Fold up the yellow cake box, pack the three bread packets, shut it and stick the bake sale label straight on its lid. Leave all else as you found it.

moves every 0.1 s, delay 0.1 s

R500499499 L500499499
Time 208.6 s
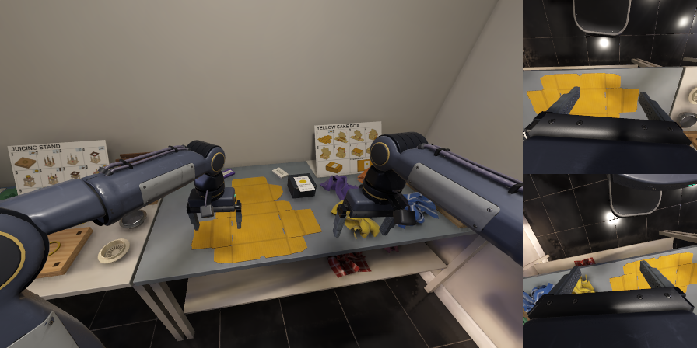C536 R562604329500600500400500496110e578541252 L469616343500600500400500496110e432542276 E497536

B504498501
B514494505
B527489509
L500501502 B540485514
B550481517
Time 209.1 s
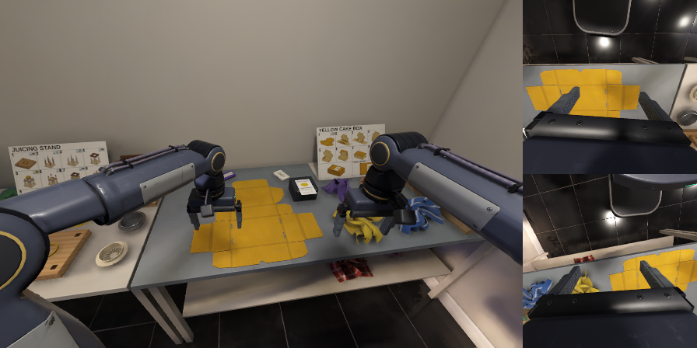C536 R562603329500600500400500496110e577541251 L469615344500600500400500496110e432542275 E497536

B556478519
B557478519
B556479519
B550481517
B541484513
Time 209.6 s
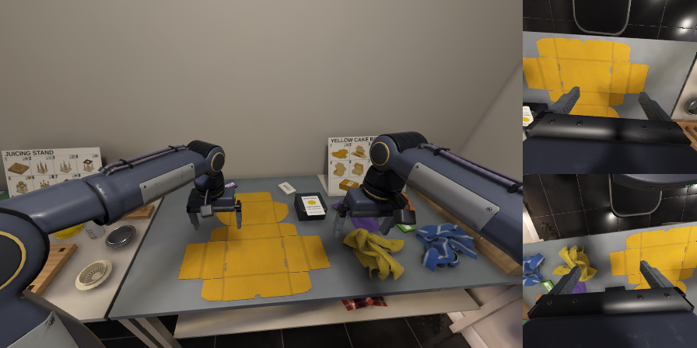C536 R562604329500600500400500496110e577541248 L468616343500600500400500496110e431542273 E497536

B529488509
B515494505
hold
hold
hold
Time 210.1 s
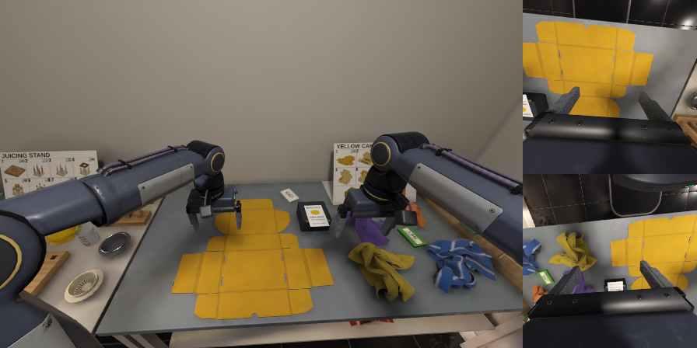C536 R562603328500600500400500496110e578541251 L469615343500600500400500496110e432542275 E497536

hold
hold
hold
hold
R500500499 L500500499
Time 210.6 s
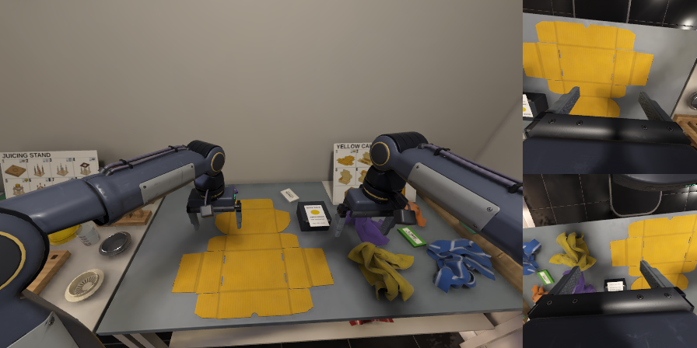C536 R562604329500600500400500496110e578541252 L469616343500600500400500496110e432542276 E497536

R500506499e500506501 L500506499e500506501
R500514499e500515501 L500514499e500515500
R499521499e500521501 L499521499e500521500
R499525499e500522501 L499525499e500522501
R500526499e500522501 L499526499e500522501
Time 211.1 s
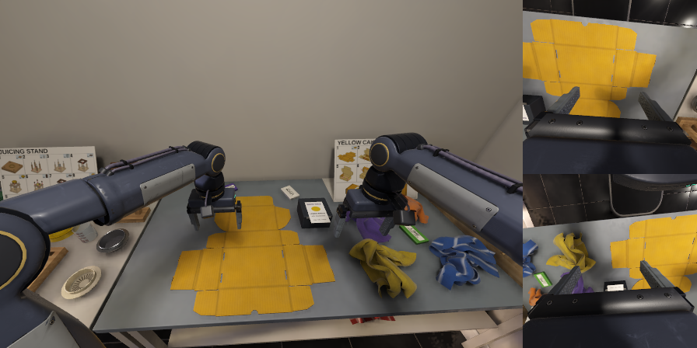C536 R562604329500600500400500496110e578540252 L469616343500600500400500496110e432541276 E497536

R500523499e500522500 L500523499e500522501
R500520499e500522500 L500521499e500522500
R499519499e500522500 L500519499e500522500
R500515499e500522500 L500515499e500521499
R500508499e500515500 L500508499e500514499
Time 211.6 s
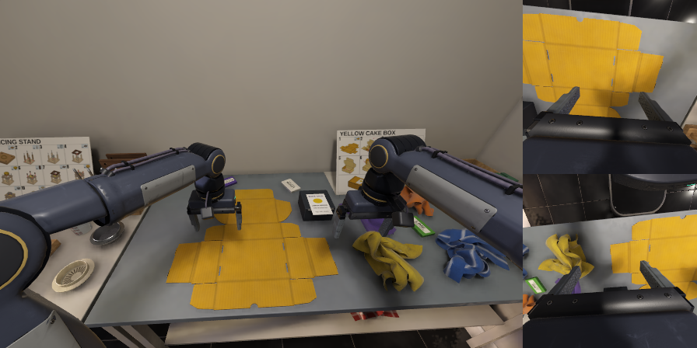C536 R562605329500600500400500496110e578540252 L469617343500600500400500496110e432541276 E497536

hold
hold
hold
hold
hold
E502513
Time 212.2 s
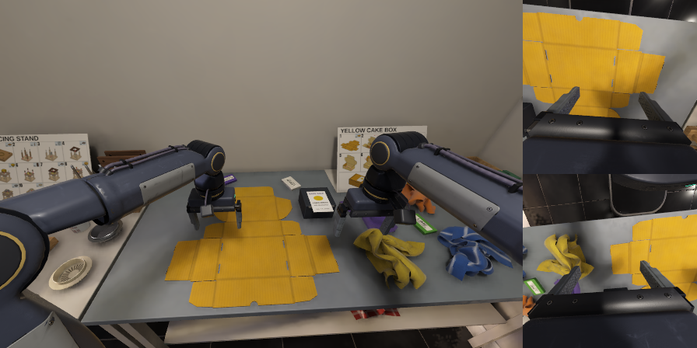C536 R562603329500600500400500496110e578541252 L469616343500600500400500496110e432542276 E497536

E506534
E510554
E510557
E507541
hold
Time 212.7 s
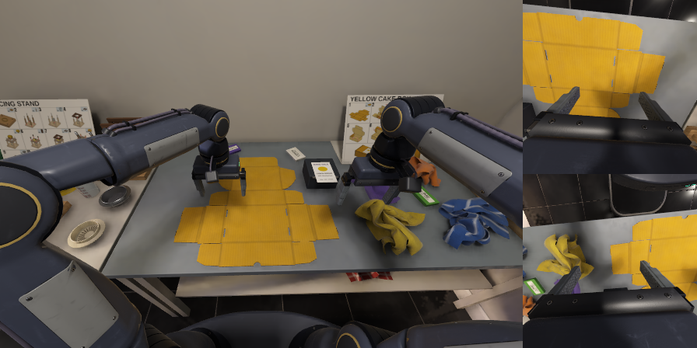C546 R565600328500600500400500499110e578538251 L472612346500600500400500499110e433539279 E499546

hold
hold
hold
hold
hold
R497506504500492500460 L484512510500500500460
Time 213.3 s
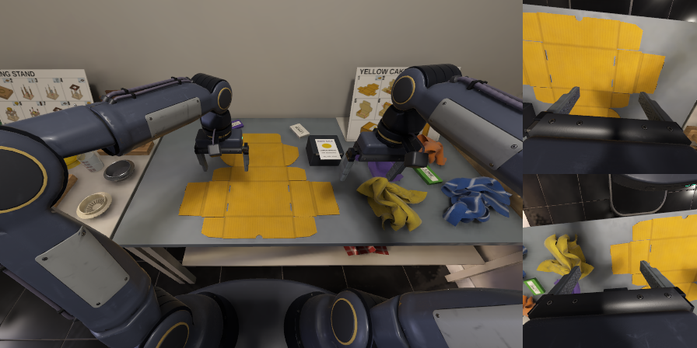C551 R566599328500600500400500500110e579536251 L473611347500600500400500500110e434538281 E500550

R496513509499484501500 L469524521500500500460
R494517512499481501500 L461531527500500500460
R495516511499481501500 L463530526
R495516511499480501500 L462531525501500500460
R495516511499480501500 L463530525501500500460
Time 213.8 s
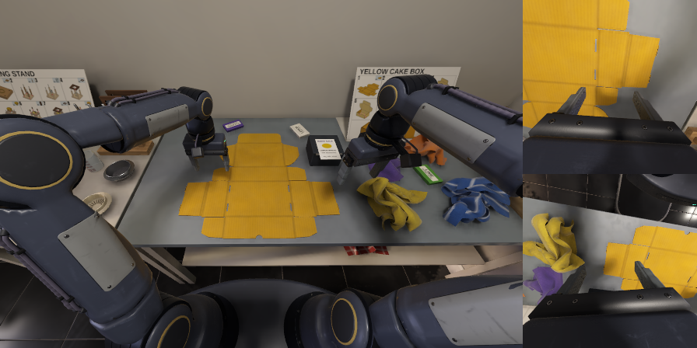C551 R564606334499600498404498472083e580537257 L458624358500600499400500500080e432541287 E500550

R495516511500481501500 L463529526500500500460
R495516511500481501500 L465528524500500500467
R495516511499480501500 L477518515
R495515511499481501500
R496515510499481501500
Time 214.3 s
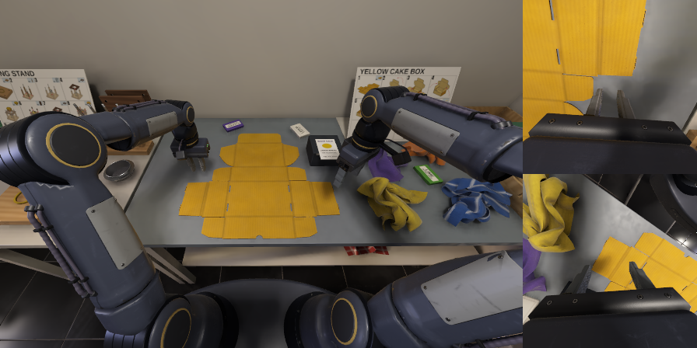C551 R561614340498600495420496440070e581538267 L442637369501600499400501500026e429547298 E500550

R496516511499480501500
R495516512500481501500
R495516512500481501500
R495514512499481501500
R495514512499480501500
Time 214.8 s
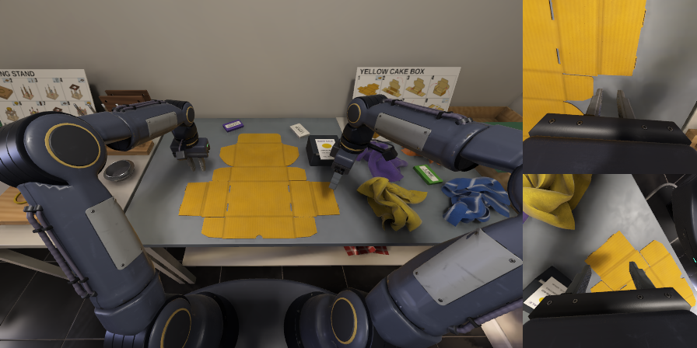C551 R559623346498600493446493416070e582541277 L442637369500600500400500500026e429547298 E500550

R494514513499481501500
R494514513500481501500
R494515513500480501500
R495514513499480501500
R495514513499481501500
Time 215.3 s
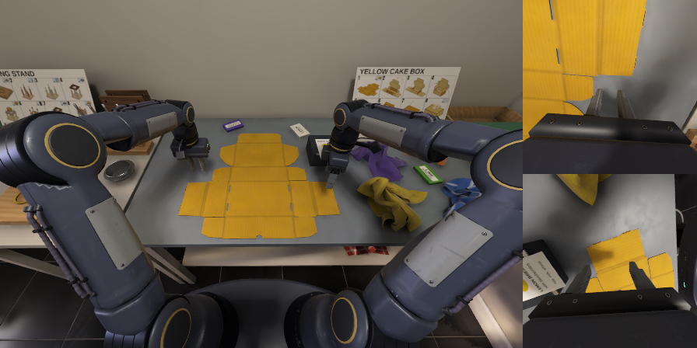C551 R556631353499600491479491403070e583546288 L442637369500600500400500500026e429547298 E500550

R495513512499482501500
R497508507500489501500
hold
R500500500
hold
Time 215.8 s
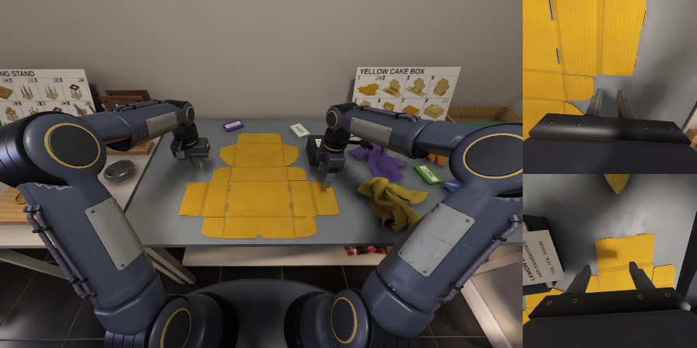C551 R555635358500599489500489401070e583551296 L442637369500600500400500500026e429547298 E500550

hold
R500499499
R500498498
L500499499
hold
hold
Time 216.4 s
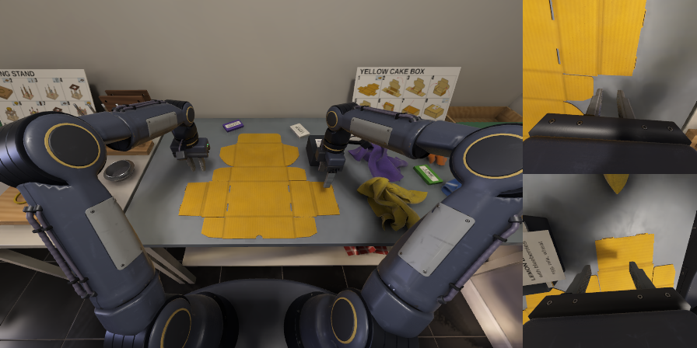C551 R555635358500599489499489401070e583550295 L442636369500600500400500500026e429547298 E500550

R497518499500499500500 L498518499
R495535498 L495535498
R497532499500499499500 L496532498
R499518499 L499518498501500500500
R500508499 L500508499
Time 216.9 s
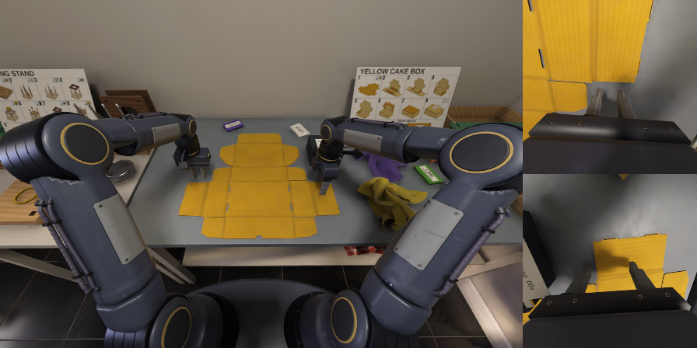C551 R553646357501599489501489401070e583553299 L441648368500600500400500500026e429550301 E500550

R500508499 L500508499
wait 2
L500504499
hold
R500503498 L500503499
R500501497 L500501497
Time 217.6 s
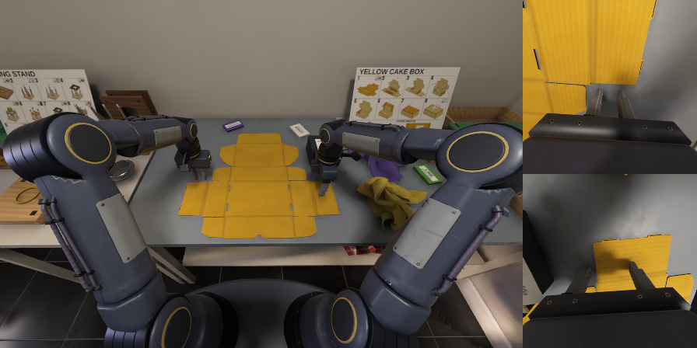C551 R553648358501600491501491400070e583554301 L441649369500600500400500500026e429550303 E500550

R500499494 L500500493
R500499486 L500499485
R500499478 L500499478
R500499474 L500499475
R500499476 L500499476
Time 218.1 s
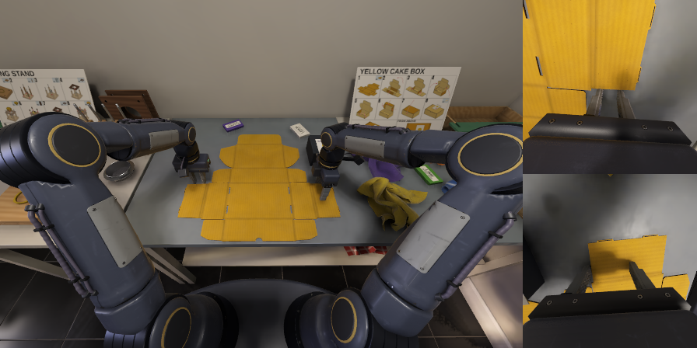C551 R553648352501600490501490400070e584552297 L441649362500600500400500500026e428548299 E500550

R500499483 L501500483
R500499489 L500499489
R500499494
R499497497 L501497498500500500540
R495483498501500500500 L505484500499500500540
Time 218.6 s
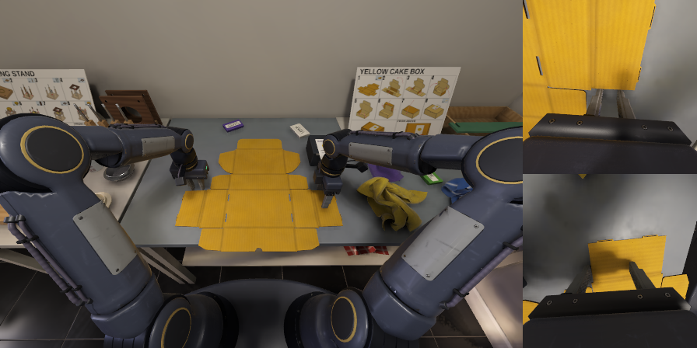C551 R553648345501599490501490401070e584549292 L441649356500600500400500500026e427545293 E500550

R490470495503500501500 L511470501498500500540
R478475482507500501500 L525475494496500500540
R467490469509500500500 L539489487494500500540
R461499464511500500500 L547499483492500501535
R461500463511500500500 L548500483492500500500
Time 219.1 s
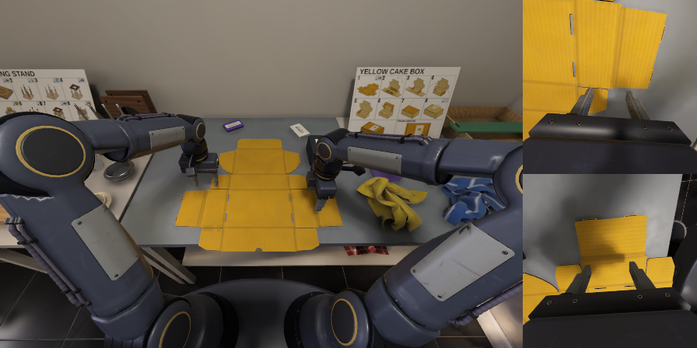C551 R542639337500600500501500400070e582543282 L454640353500600494400500500065e430543292 E500550

R461499462511500500500 L550500482492500500500
R461499462511500500500 L548499482492500500500
R461499462511500500500 L549499483492500500500
R461499462511500501500 L547501483493500499500
R461500463511500501500 L537513487495500499500
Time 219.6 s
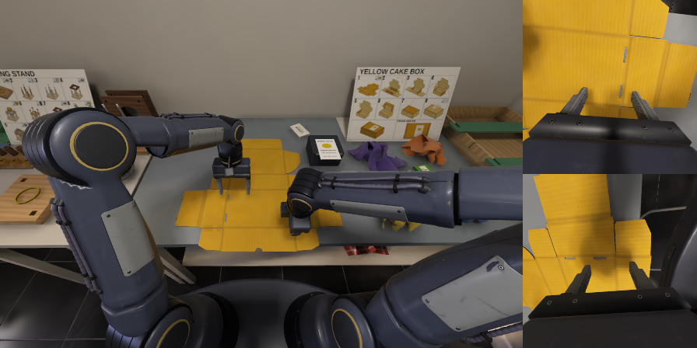C551 R522639317501598521501521402070e577538271 L480640345499598479400499500080e441545299 E500550

R464504467510500500500 L523523491496500500500
R473519479507500500500e473502533 L511524495
R485532494504500501500 L503516498
R494526504501500501500 L499508499
R499509509
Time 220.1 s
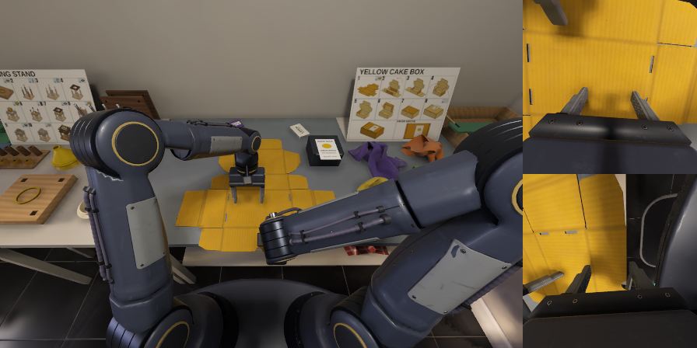C551 R508648307500594535501535406070e565538282 L489648342500597474400500500080e448549305 E500550

R500493508
R500484505500500500490
R499478505499500500500 L499507499
R500476508499500501479
R501475514499499503500
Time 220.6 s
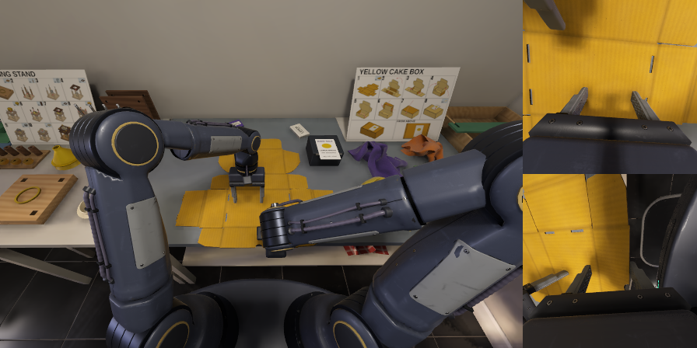C550 R509643310501595532501532405062e566538281 L488648343500597475400500500080e448549305 E500550

R503475520499499506486
R506479525498498508500
R507485529498498509500
R504491533499497509500
R502497533499497509500
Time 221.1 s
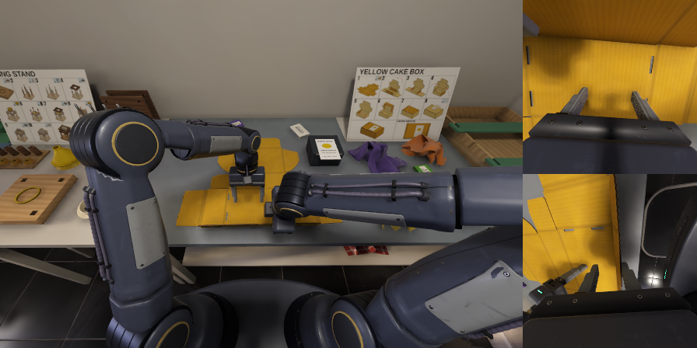C550 R510633321488595528501528404041e576537271 L489648343500597475400500499080e448549305 E500550

R501500522
R501500510
hold
hold
R501506513500499504500
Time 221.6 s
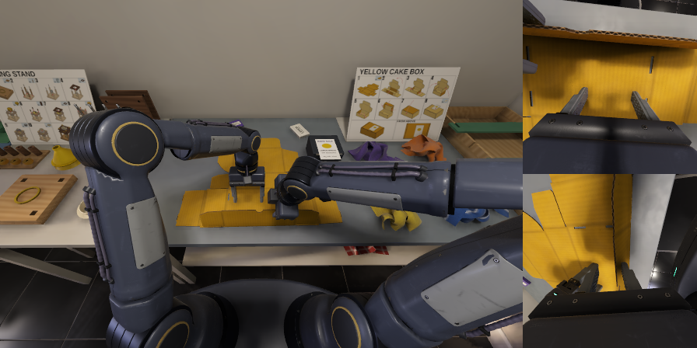C551 R511633328481595526501527404041e577538274 L489648343500597475400500499080e448549305 E500550

R500515524499498507500
R501522525499499506500
R500522518
R501515510
R501513507
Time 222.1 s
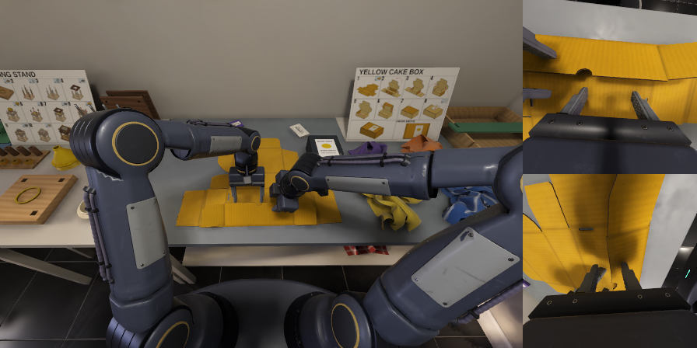C550 R510639336474594524501525403041e578541283 L488648343500597476400500499080e448549306 E500550

hold
R501508503501500499500
R501498496497501495500
R501487486492502491500
R500482471490502489500
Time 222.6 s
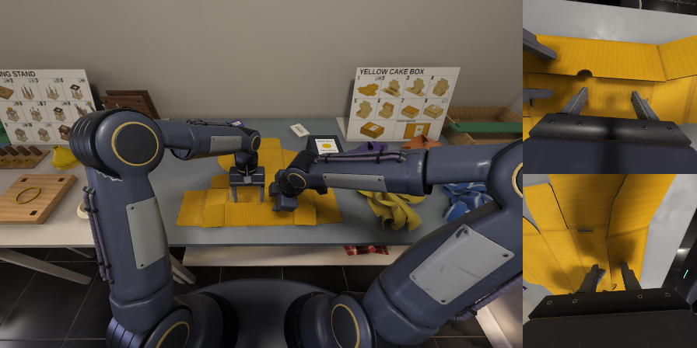C551 R511639335479596520501521402041e577542284 L489648343500597475400500499080e448549305 E500550

R498483461490502489500 L498504497499501500490
R490494467491501490500 L494488497
R481504479492501492500 L489471499
R476509486494500493500 L484466507498501495500
R477509487495500494460 L479473514496501490500
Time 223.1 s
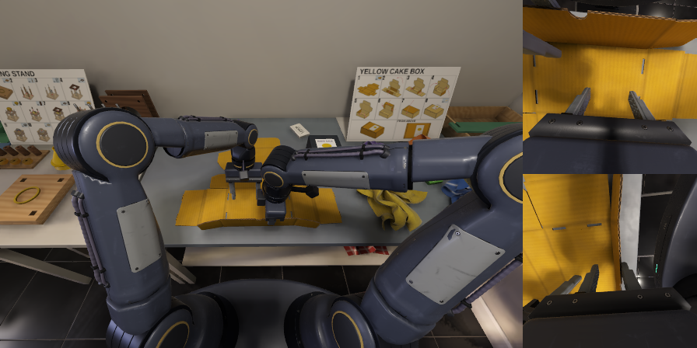C551 R506635321496600504501504400041e572541285 L486641342501597474400501500070e446547302 E500550

R486506492496500497500 L475483519494501487500
R495502497 L473488522494501486500
R500500499500500500500 L472489524494502485500
L472490524494502484500
L473490524494502484500
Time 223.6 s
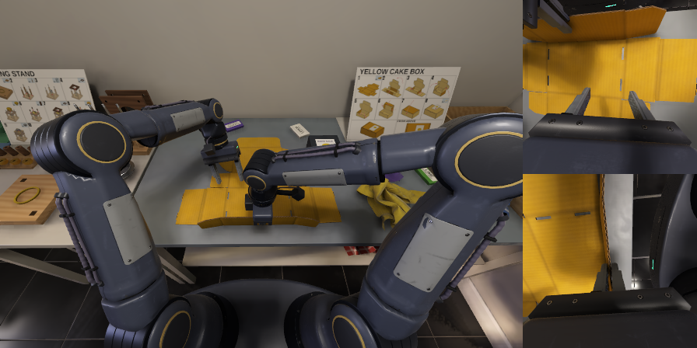C551 R501637318500600500501500400003e565542292 L472632353523591464403525501070e435551305 E500550

L472490524493502485500
R502498499500500503500 L473489524493502485500
R503496499500500506500 L473490523494501486500
R504494499500500507500 L484494513497501491500
R504494499500500508500 L495497504
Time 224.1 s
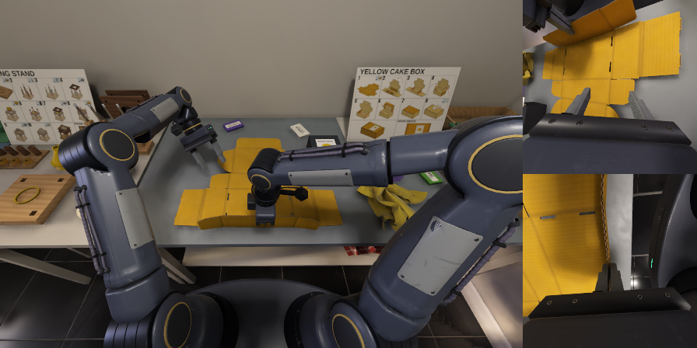C551 R502636318496600500501500400003e568542290 L458627366545577454414550500070e426564316 E500550

R504493499500500508500 L501499499
R504494499500500508500 L501503499
L500522499
R501499499 L501538499
L511532499499500500500
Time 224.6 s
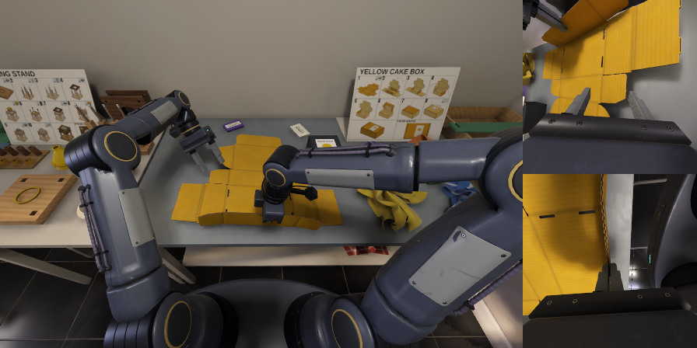C551 R503633318486599501501501400003e573541285 L458633367545576454414551500070e425567318 E500550

L522510500500499501463
L525489499500500505500
L518476498501500509500
L511479498
L505492498500500502500
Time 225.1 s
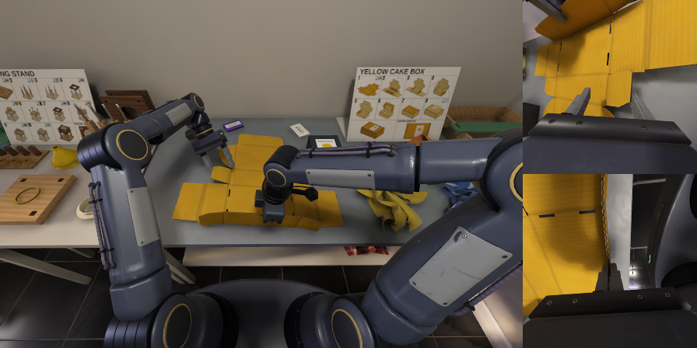C551 R503633318486599500500500400003e573541284 L467632366539580454410544500067e430567319 E500550

L501499499
L501500499500500500460
L501500499500500500467
hold
L500500499
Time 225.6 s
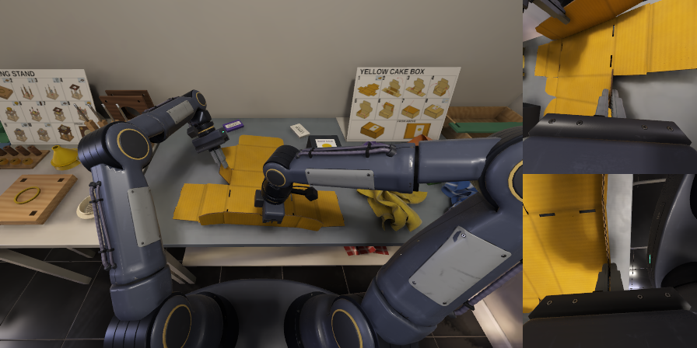C551 R503633318486599500500500400003e573541284 L467632366538580453410543500003e431566319 E500550

hold
hold
R497503499500499498500 L499506498504500496500
R495507499500499494500 L497513496508500492500
R493509499500499491500 L495517495511500489500
R494509500500500490500 L496517495514500489500
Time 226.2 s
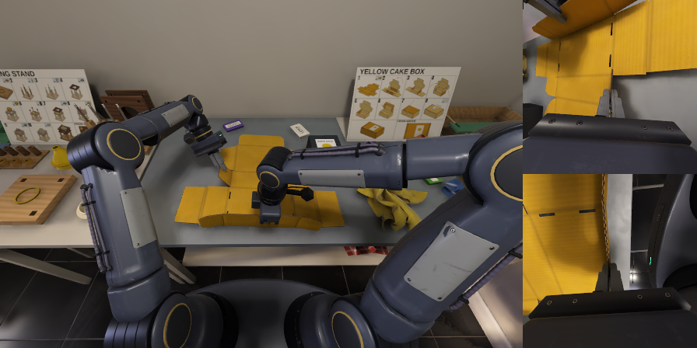C551 R502635318492600500500500400003e571541287 L466636366544580459413549504002e428565317 E500550

R496506500500499493500 L498509495516500492500
R498502500501499498500 L500502493518500497500
L501500492518500501500
L501499490518500501500
L501500490518501501500
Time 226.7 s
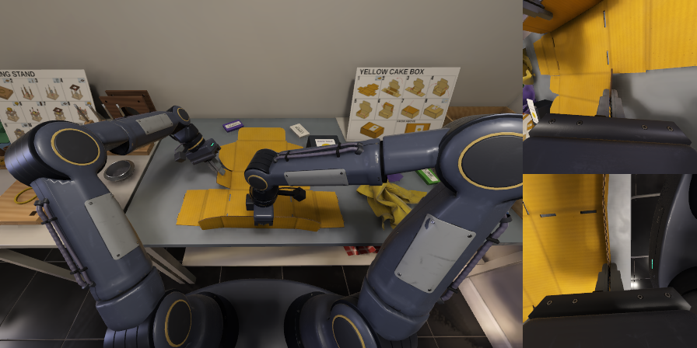C551 R501637318499600500500500400003e566542292 L465637364551584483418554520002e420556306 E500550

L501500490518501501500
L501500490517501502500
R499500501500499499500 L501501489517501501500
R499493504494499499500 L500502490517503499500
R499484507487499499500e502510517 L499503490517505497500
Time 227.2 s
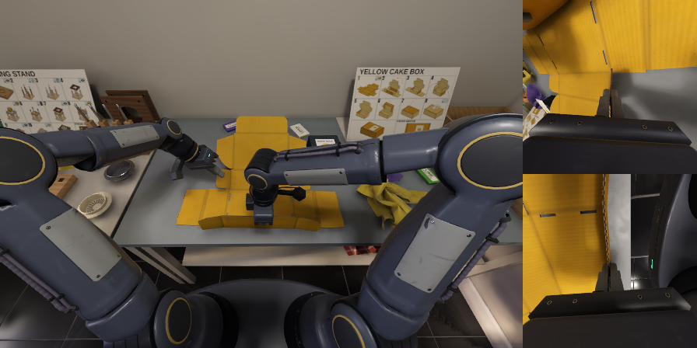C551 R501637318500600498500498400003e566542293 L465635360552585511418546535002e417547290 E500550

R499480509485499500500 L499503490516507497500
R499479511485499501500 L499503490517508498500
R499479512484499501500 L500504490517509498500
R500480513484499501500 L500504491517509499500
R500482514485498501500 L500504491517510499500
